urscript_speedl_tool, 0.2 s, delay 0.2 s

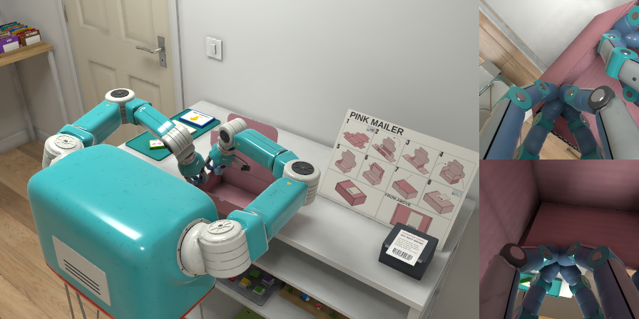R -70 888 1249, -28 88 37, -94 -19 -27, 5, tips 0 -9 122, 6 0 121, 0 9 120, -7 0 122. L -119 887 1185, 23 91 34, 48 -41 78, 0, tips 0 9 123, 10 0 124, 0 -4 120, -10 0 124. Base. Camera 968, 1 56 83, 100 -1 0

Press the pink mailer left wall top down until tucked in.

speedl(in_tool([0.000, 0.000, 0.000, 0.00, 0.00, 0.00]), a=5) # right
rq_move(255) # right
set_thumb([0.000, 0.000, 0.000]) # right
set_index([0.000, 0.000, 0.000]) # right
set_middle([0.000, 0.000, 0.000]) # right
set_ring([0.000, 0.000, 0.000]) # right
speedl(in_tool([0.000, -0.005, 0.003, 0.00, 0.00, 0.00]), a=5) # left
rq_move(163) # left
set_thumb([0.000, 0.000, 0.000]) # left
set_index([-0.006, 0.000, -0.006]) # left
set_middle([0.000, -0.010, -0.002]) # left
set_ring([0.000, 0.000, 0.000]) # left
set_base([0.000, 0.000, 0.00])
